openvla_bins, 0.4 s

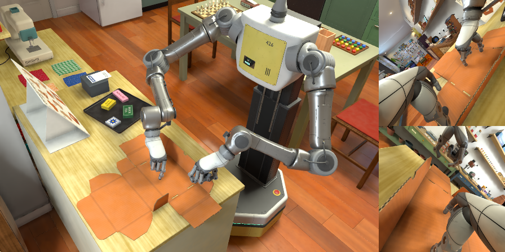R -137 181 1405, -18 78 61, 40 62 -67, 55, tips 11 1 133, 13 99 135, 7 47 78, -11 44 70. L 50 214 1278, -15 82 56, 92 -9 37, 26, tips 15 -21 123, 17 -80 124, 7 -47 80, -11 -43 72. Camera 1096, 4 -74 -67

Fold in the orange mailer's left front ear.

128 128 128 128 128 128 129 128 128 128 128 128 128 128 128 128 128 128 128 147 143 157 129 106 108 64 128 128 128 128 128 128 128 128 128 128 128 128
